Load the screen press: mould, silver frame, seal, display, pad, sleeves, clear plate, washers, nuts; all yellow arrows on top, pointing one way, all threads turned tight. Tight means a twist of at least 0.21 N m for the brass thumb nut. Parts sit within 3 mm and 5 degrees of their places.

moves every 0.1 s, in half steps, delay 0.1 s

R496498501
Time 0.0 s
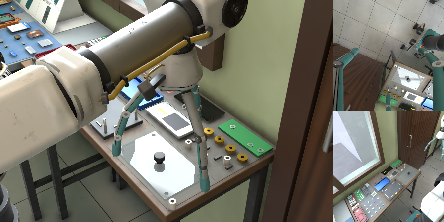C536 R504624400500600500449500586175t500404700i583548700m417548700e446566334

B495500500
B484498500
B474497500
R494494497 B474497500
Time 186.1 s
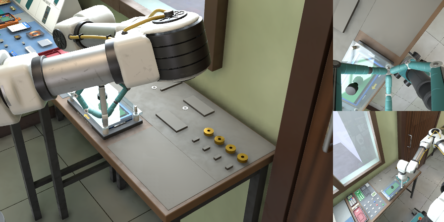C536 R460681493500600500424500435009t500490667i510505668m491506668e504581417

hold
R499500501
R500502503
R500506503
R500508503
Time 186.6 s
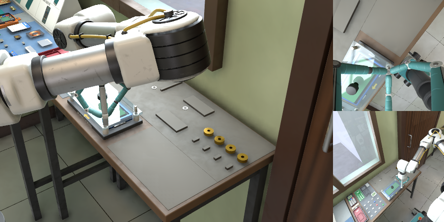C536 R461682493500600500424500435009t500490667i510505668m491506668e504582417

R499508501
R499508501
hold
hold
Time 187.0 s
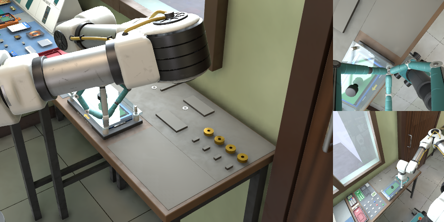C536 R461683493500600500424500435009t500490667i510505667m491506667e504583417

hold
R497500500
R497494500
R497490500
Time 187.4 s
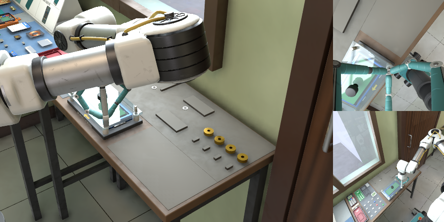C536 R461683493500600500424500435009t500490667i510505668m491506668e504583417

R497486500
hold
hold
hold
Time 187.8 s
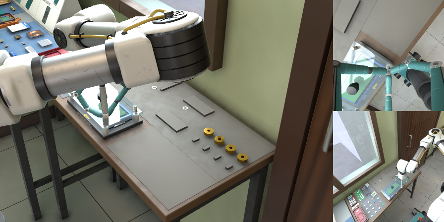C536 R461681493500600500424500435009t500490667i510505668m491506668e504582417

hold
R493500501
R490504501
R490506501
R493508501
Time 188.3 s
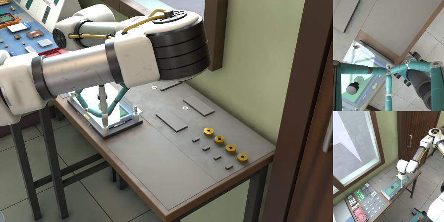C536 R460682493500600500424500435009t500490667i510505668m491506668e504582418

R496508501
R497508500
R499506501
hold
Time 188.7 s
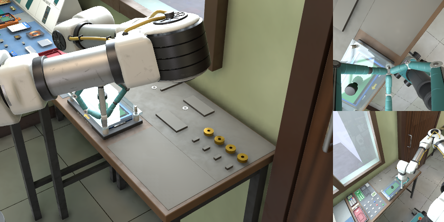C536 R460683493500600500424500435009t500490666i510506667m491506668e504583418

hold
R497500500
R497494500e500490492
R497488500
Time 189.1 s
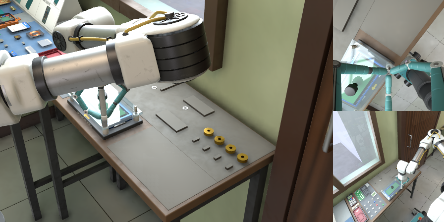C536 R460683493500600500424500435009t500490666i509506667m490506668e504583418

R497484500t500503499i496498499m505496497
hold
Ri497498499m504497497
Rm505497497
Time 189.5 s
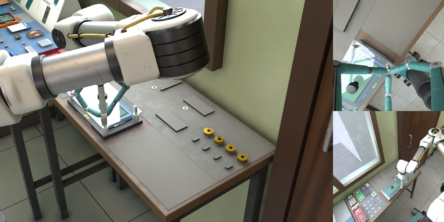C536 R460681493500600500424500435009t500490667i509505667m490505668e503581418

hold
hold
R499500499m506497497
R500504497
R500508497
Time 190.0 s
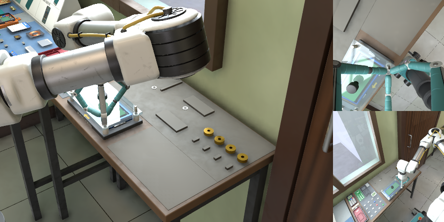C536 R460681493500600500424500435009t500490667i509505667m490505668e503581418

R499508499m506497496
R497510500t500504498
R497508500
R497506500
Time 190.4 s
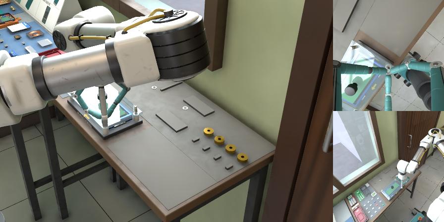C536 R460683493500600500424500435009t500490667i509505668m490506668e504582418

hold
Ri496497498
hold
hold
R499508501
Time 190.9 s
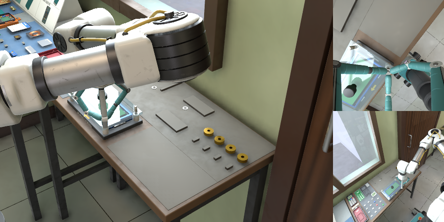C536 R460683493500600500424500435009t500490667i510505668m490506668e504582418

R499516501
R497518500
R497514500t500503498i497498499m505497497
Rt500501499i499499500m502499499
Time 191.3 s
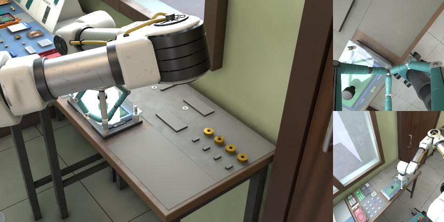C536 R460686493500600500424500435009t500490667i510505668m490506668e504584418

R497504500t500499500i501500500m499500500
Rt500498500i501501500m499501500
Rt500498500i502501499m498501500
Rt500495500i504503500m495503500
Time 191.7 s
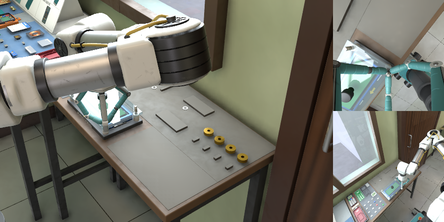C536 R460687493500600500424500435011t500488667i510506668m490506668e504585418

Rt500495501i504503500
Rm497502499
hold
hold
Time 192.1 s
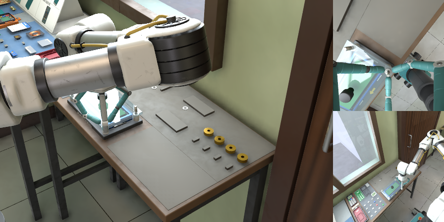C536 R460687493500600500424500435021t500483668i515509668m485509667e504585418

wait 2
R497488503
R497476503
R499452504
R501436510500502500500
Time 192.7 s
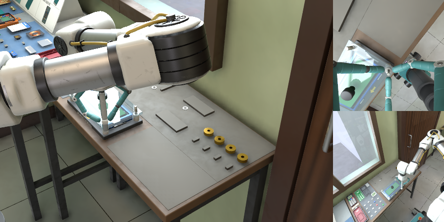C536 R460684493500600500424500435021t500483668i515509668m485509667e504583418

R513444530500504500500
R527468555500506500500e494480523
R544496589500508500500
R558516617500508500500
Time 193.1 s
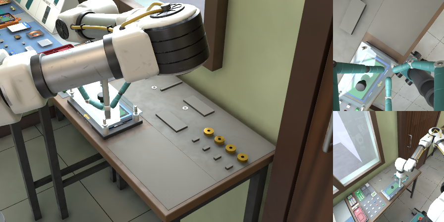C536 R464677500500600500422500437021t500483668i515509668m485509667e503579421

R567530634500510500500
R571534641500512500500e489540602
R574536644501512499500e482538606
R574536644501512499500e476542606
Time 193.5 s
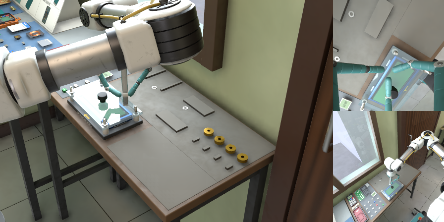C536 R475683522499600499419499442021t500483668i515509668m485509667e501585438

R574536644501512499500e469548610
R571536641501512499500e462554612
R563534624503510497500e459552603
R551532605503508497500e459546589
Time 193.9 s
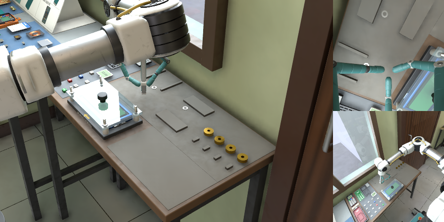C536 R487689544499600499415498447021t500483668i515509668m485509667e495592456

R534530571503506497500e470540558
R519530541e482534535
R510520518e492522517
hold
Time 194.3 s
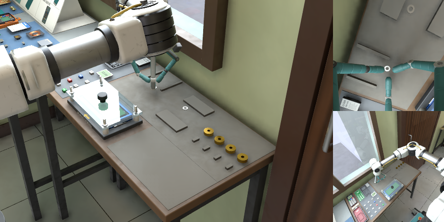C536 R492694553499600500414499449021t500483668i515509668m485509667e491598464

hold
hold
hold
R497508500
R497516500
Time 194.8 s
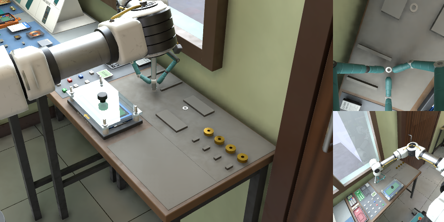C536 R492695554500600500414500449021t500483668i515509668m485509667e491598464

R497518500
R497514500
R497508500
hold
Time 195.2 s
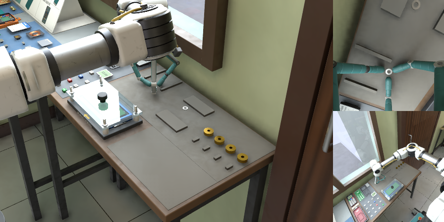C536 R492697554500600500414500449021t500483668i515509668m485509667e491600464

hold
Rt500505500i496497500m504498500
hold
Rt500505500i496497500m504497500
Rt500505500i495498500m504497500
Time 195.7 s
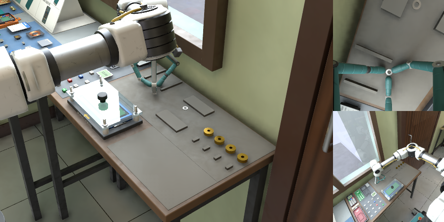C536 R493697554500600500414500449013t500487667i511506668m488507667e491600465

Ri495498500m504497500
Rt500504500i499500500m501500500
Rt500501499i498499498m503498498
Rt500503498i495497496m506497496
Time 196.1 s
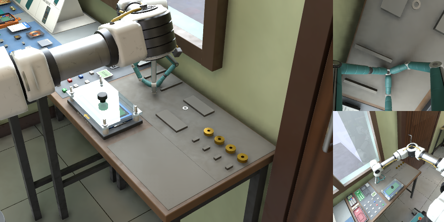C536 R492697554500600500414500449009t500491667i509506668m489506668e491600465

Ri494496496m506496496
hold
hold
R496492499
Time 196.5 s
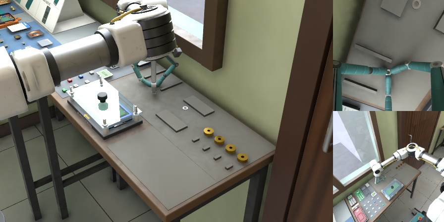C536 R492697554500600500414500449009t500490667i510505668m489506668e491600465

R487480499
R463466494
R435456489e501466493
R400446485e499452493
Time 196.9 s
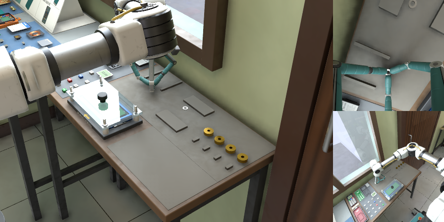C536 R488694553500600500414500449009t500490667i509505668m490505667e492597464

R373440481
R354438476
R350438475e486452509
R366448476e484458510
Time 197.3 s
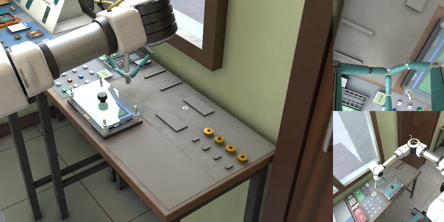C536 R467684550500600501414501449009t500490667i509505668m490505667e491588463

R387460481e483466514
R424482486
R455498492i494498497m506498497
R477506497
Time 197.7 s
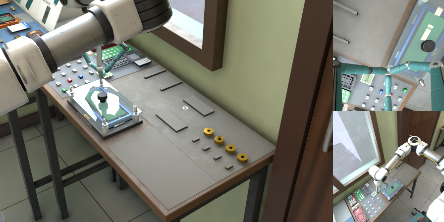C536 R453680547500600500414501449009t500490667i509505668m490505667e488584465

hold
hold
hold
hold
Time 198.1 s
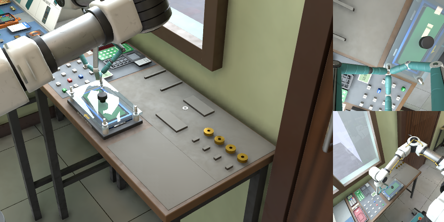C536 R452681547500600500414500449009t500490667i509505668m490506668e488584466

R500504500
R501508499
R501510499
R500510500
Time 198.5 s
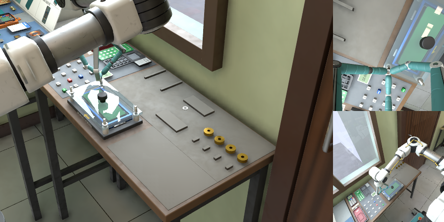C536 R452682547500600500414500449009t500490667i509506668m490506668e488585466

R499510501
R499508501
R497508500
Rt500504497i496497499m505497498
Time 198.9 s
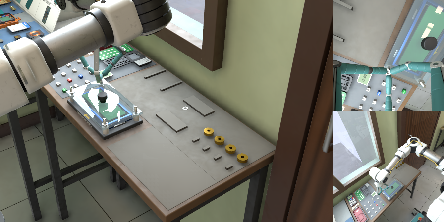C536 R452683547500600500414500449008t500490668i508506666m490506667e488586466

hold
hold
hold
R500510500t500505497i498498500m502496499
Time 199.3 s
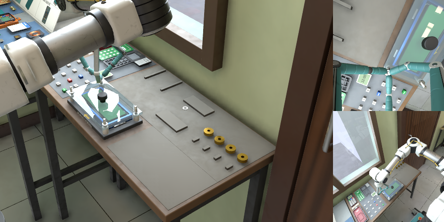C536 R452683547500600500414500449007t500490667i508505666m492506666e488586466

R499518499
R499520499
R499516501t500501499m501499500
R497510500t500498501i499500500m501501500
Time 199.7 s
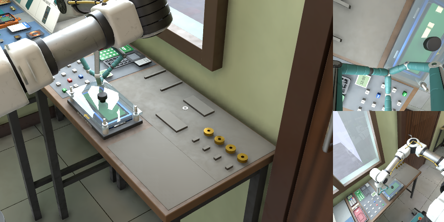C536 R452686547500600500414500449004t500493665i508504667m491504666e489588466

Rt500497502i500501500m500502500
Rt500496502i501502500m499502500
Rt500496501i502502500m498502500
Rt500496500i503502500m498502500
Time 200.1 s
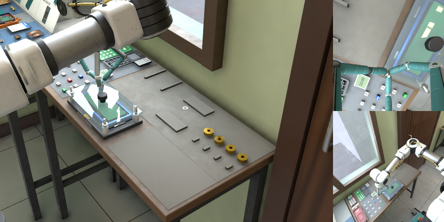C536 R452687547500600500414500449009t500488667i509505667m490506666e489588466

Rt500495500i506503500m495503500
hold
Rm497501501
hold
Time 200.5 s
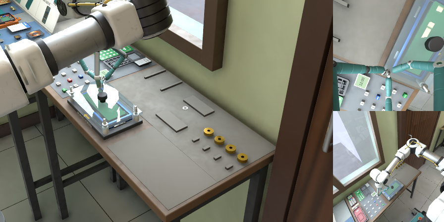C536 R452687547500600500414500449020t500483667i514508667m486509667e489588466

hold
Rt500499500
hold
hold
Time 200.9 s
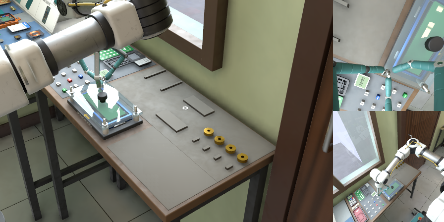C536 R452687547500600500414500449021t500483667i515508667m485509667e489588466

hold
hold
R499490501
R499476501
R500452500
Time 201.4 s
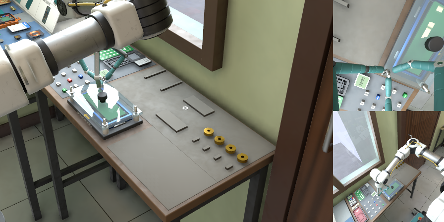C536 R452686547500600500414500449021t500482667i515508667m485509667e489588466

R506436497500504500500e499462487
R527446490500512500500e507466476
R551470483500524500500
R585502471500538500500
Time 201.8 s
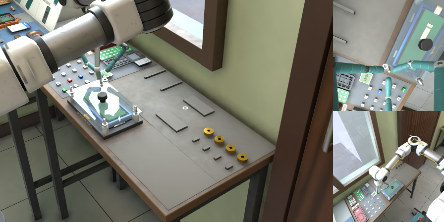C536 R454678546500600501412500452021t500482667i515508667m485509667e490582463

R613522463501550499500
R629534456501556499500
R637540453501560496500e537518432
R641542452501560496500e534520432
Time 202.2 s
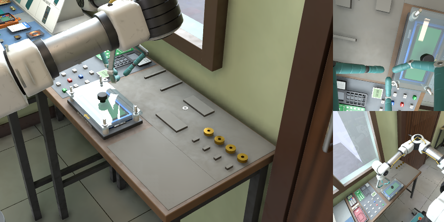C536 R472681540500600501403500477021t500482667i515508667m485509667e496585452

R643542450503562497500e530522439
R641542452501562499500e527526442
R640540453501562499500
R629538456501556499500
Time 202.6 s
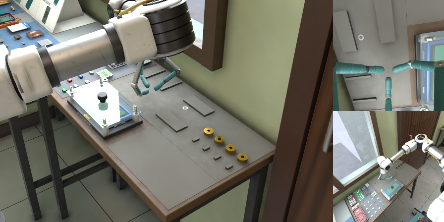C536 R496688532502600502401501511021t500482667i515508667m485508667e500588443

R613532460503550497500
R582524469503536497500
R551514480501524499500
R525506491
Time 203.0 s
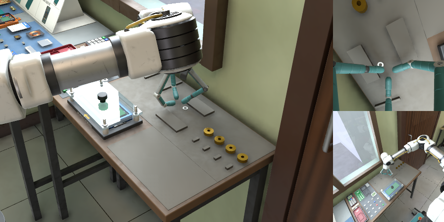C536 R513694526502600502407501537021t500482667i515508667m485508667e503592437

hold
hold
hold
hold
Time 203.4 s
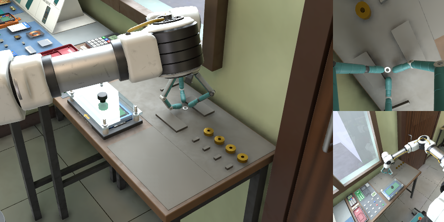C536 R516694526503600502408501540021t500482667i515508667m485508667e503593437

R497506500
R497512500500500497500
R497516500
R497512500e499502504
hold
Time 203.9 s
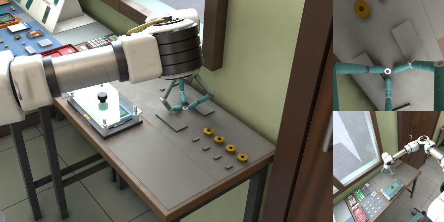C536 R516697526504600502408502540021t500482667i515508667m485508667e503594437

hold
hold
Rt500502500i498499500m502499500
Rt500504500i496498500m504498500
Rt500504500m504498500
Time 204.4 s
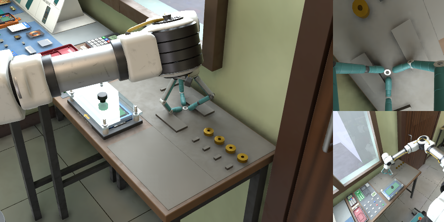C536 R516697526504600502408502540019t500484667i514508667m486508667e503593438

Rt500504500i496498500m504498500
Rt500504500i496497500m504497500
Rt500504500i496497500m504497500
Rt500504500i496498500m504497500
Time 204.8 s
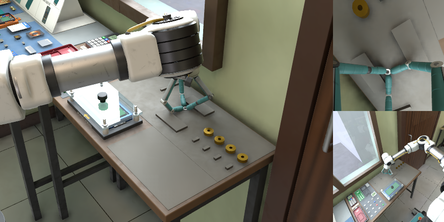C536 R516697526504600502408502540009t500488667i509505668m491505668e503593438

Rt500502499i497499498m503499498
Rt500504497i495497496m505497496
hold
hold
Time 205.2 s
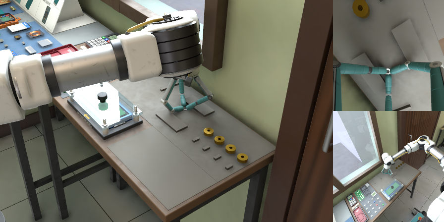C536 R516697526504600502408502540009t500489667i509505668m491505668e503593438

hold
R496488499
R490478496
R469466486499500501500
R443458475
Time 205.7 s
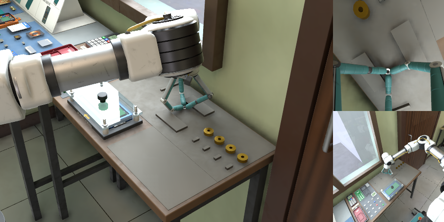C536 R514695525504600502408502540009t500489667i509505667m491505668e503591436

R412450458497500503500e503460458
R390442447e501450450
R373438438497500503500e498446451
R368438437496500504500e497450452
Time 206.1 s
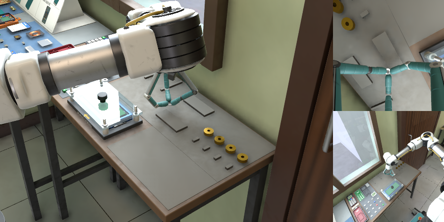C536 R499686517503600502408502540009t500489667i509505667m491505668e503584429

R382448442e497460458
R401462452e497470469
R431484468499500504500
R459500482
